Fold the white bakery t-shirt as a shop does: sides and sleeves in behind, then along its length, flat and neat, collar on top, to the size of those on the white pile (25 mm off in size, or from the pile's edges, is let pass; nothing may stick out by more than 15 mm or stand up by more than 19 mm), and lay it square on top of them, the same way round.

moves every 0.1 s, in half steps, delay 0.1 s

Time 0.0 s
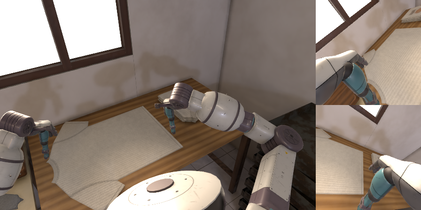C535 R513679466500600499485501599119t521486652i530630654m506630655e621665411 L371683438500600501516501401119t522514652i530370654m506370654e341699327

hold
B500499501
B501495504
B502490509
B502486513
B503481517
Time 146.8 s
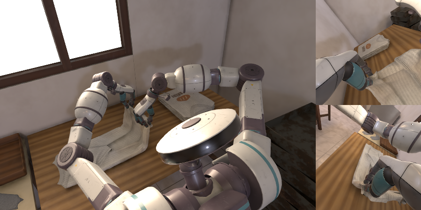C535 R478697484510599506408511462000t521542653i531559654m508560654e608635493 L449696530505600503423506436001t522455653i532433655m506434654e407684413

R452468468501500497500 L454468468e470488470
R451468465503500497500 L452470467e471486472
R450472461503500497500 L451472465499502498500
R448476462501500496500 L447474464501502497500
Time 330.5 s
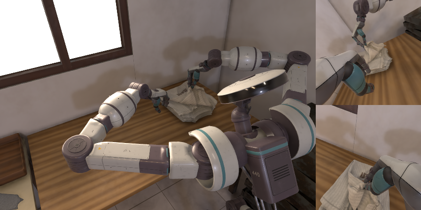C535 R553693575481597485448503585000t519548653i531562655m506564654e692642539 L505701528514598517439522424034t521469653i530414654m506415655e422662405

R500494506 L544508533t500496500i500504500m500506500e505492549
R500492506 L546510532504498499500t500496500i500504500m500506500
R503502508 L545518530503498497500t500496500i500504500m500505500
R502492510 L546512532t500496500i500504500m500506500
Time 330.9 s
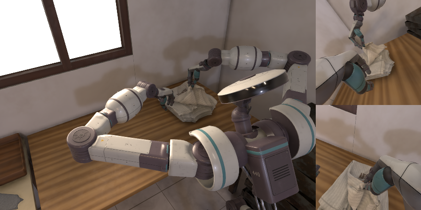C535 R554692576481597484448503585000t519548653i531562655m506564654e692642539 L515703535515597518439523424023t522465653i529419654m506422655e424662416

R501496508 L543516529503500497500t500496500i500504500m500506500
R502496506 L540516528506498498500t500496500i500504500m500505500
R502494506 L537516527506498498500t500496500i500504500m500503500e510502539
R500494506 L537516525t500495500i500504500e509498537
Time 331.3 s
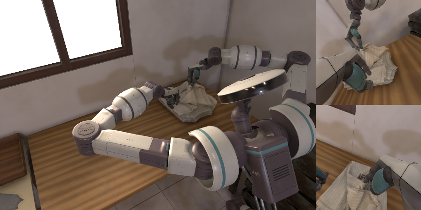C535 R554691578481597485448503585000t519548653i531562655m506564654e692642539 L522706541516597520440526424014t522460653i529423654m506428655e425663424

R500496506 L529518521503498497500t499495500i500504500m500501500
L526520518505498496500t499500500i501500500
R501500502 L521520516t500496498i500503499m500502499
L518518515504500499500t500499500i500501500m500500499
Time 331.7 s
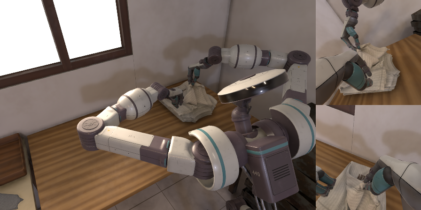C535 R554690579481597484448503585000t519548653i531562655m506564654e692641539 L530710546518596522441529424006t521456653i530428654m506429655e427664431

L515518512503498497500t500498500i500501500m500501500
L512518509503498497500t501494499i500503499m500502499
L508518505504500499500t501488496i500507497m500504498
L506518504504500499500m500503498
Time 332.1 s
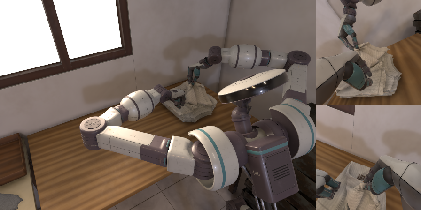C535 R554690579481597485448503585000t519548653i531562655m506564654e692641539 L533714548519595524442531424003t522453653i530429654m506431654e428666434

L506518504t499505501i500498501m500498501
L503516503502500499500i500498502
L501514502503498497500t500507502i500498502
L500512500e499504496
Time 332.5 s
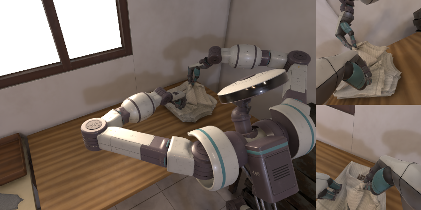C535 R554690579481597485448503585000t519548653i531562655m506564654e692641539 L534718549520594526443533425000t521451652i530430654m506431654e428669435

L503506501t500501501
L507502502
L508502504
L510502503t501501501
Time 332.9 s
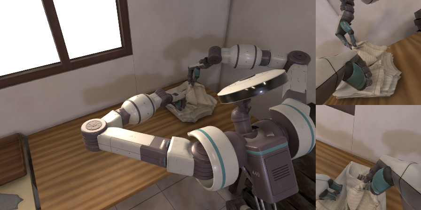C535 R554690579481597485448503585000t519548653i531562655m506564654e692641539 L535719550521594527444534425003t521454653i530430655m506430654e428670435

L510502505
L510504505
L512504504
L512504504
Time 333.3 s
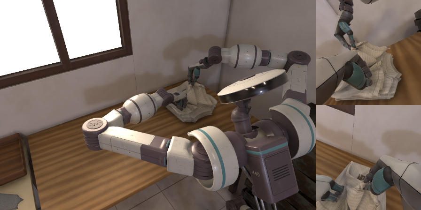C535 R554690579481597485448503585000t519548653i531562655m506564654e692641539 L537719550521594527444534425004t520455654i530430655m506430654e429670437

L513504506
L513504506t502500500
L513504506
L512504504t502500499
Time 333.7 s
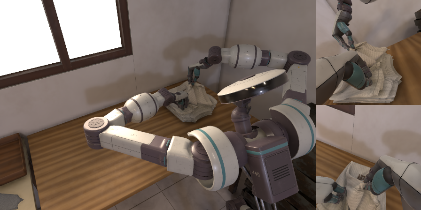C535 R554690579481597485448503585000t519548653i531562655m506564654e692641539 L540719552521594527444534425004t520454654i530430655m506430654e430671440

L512504504
L510502505t502501500
L510502503t502501500
L507502502
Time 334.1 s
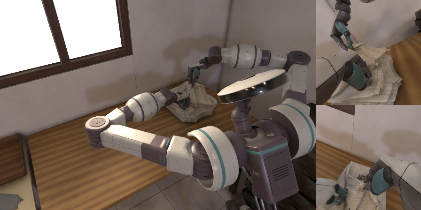C535 R554690579481597485448503585000t519548653i531562655m506564654e692641539 L542719552521594527444534425004t521455653i530430655m506430654e431671442

L505502502t502500500
L503502501
hold
hold
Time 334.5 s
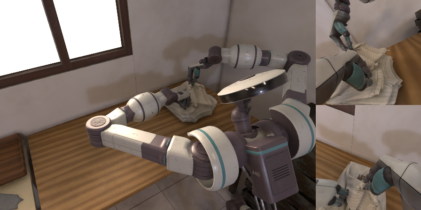C535 R554690579481597485448503585000t519548653i531562655m506564654e692641539 L542719553521594527444534425004t522454653i530430655m506430654e431671443

L497502499
L495502498t501500501
L495502498
L493502498
L492502496t500503501
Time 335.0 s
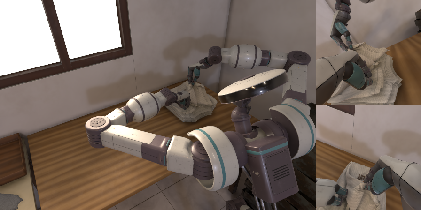C535 R554690579481597485448503585000t519548653i531562655m506564654e692641539 L542719552521594527444534425002t523452653i530430655m506430654e431671441

L495500498
L497494499t499504501
L497488499t499505501
L497482497t499504501e499482496
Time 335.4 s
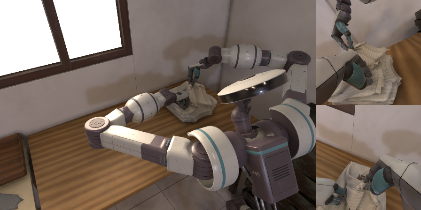C535 R554690579481597485448503585000t519548653i531562655m506564654e692641539 L541719552521594527444534425003t523453653i530430655m506430654e430671441

L494478496t499501500
L492474495t499499499
L488476491t499498499
L485476488
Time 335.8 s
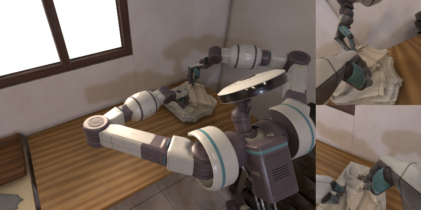C535 R554690579481597485448503585000t519548653i531562655m506564654e692641539 L539713551521594527444534425005t522455653i530430655m506430654e429667438

L482476485
L478478480
L475480477
L472480476
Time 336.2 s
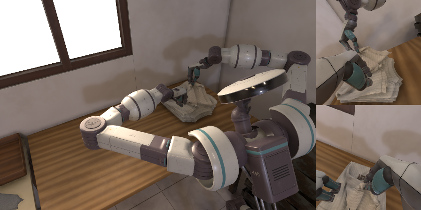C535 R554690579481597485448503585000t519548653i531562655m506564654e692641539 L535708547521594527444535425004t521455653i530430655m506430654e427665431

L470482475
L470486475e489486457
L470490477
L474492480
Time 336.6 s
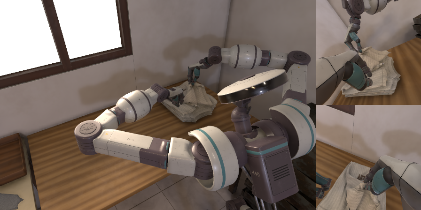C535 R554690579481597485448503585000t519548653i531562655m506564654e692641539 L528705541521594528444535425004t521455653i530430655m506430654e425663422

L477494483
L486496490
hold
hold
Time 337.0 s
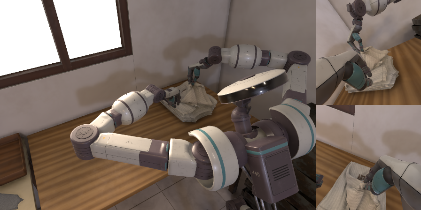C535 R554690579481597485448503585000t519548653i531562655m506564654e692641539 L524704538521594527444535425004t521455653i530430655m506430654e424664418

hold
hold
R497496491 L492498495498496501500t500502500i500497500m500497500
R495494481502500499500 L484496491496492501500t500506500i500494500m500493500
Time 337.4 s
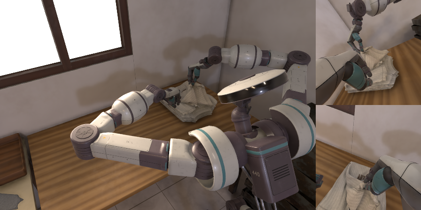C535 R554690579481597485448503585000t519548653i531562655m506564654e692641539 L524704538521594527444534425004t521455653i530430655m506430654e424663418

R493494475504500499500 L480492486497490503500t500509500i500491500m500490500
R492494473506502498500 L477492485495488504500t500511500i500489500m500489500
R492496471 L473490484494486502500t500512500i500489500m500489500
R491498469504500499500 L469490484494486502500t500510500i500491500m500491500
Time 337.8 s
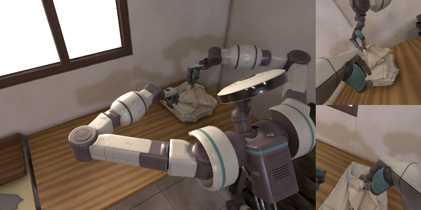C535 R553689574482598488449501586000t519548653i531562655m506564654e691640539 L519702535517595526450531419025t521464653i530419655m506419654e423662413

R490500465506500498500 L468490482492484503500
R491500463506502498500e493482498 L468488482493482505500
R490502461506502498500 L465486481493482505500
R489504457506502498500 L465488479492482503500e499486473
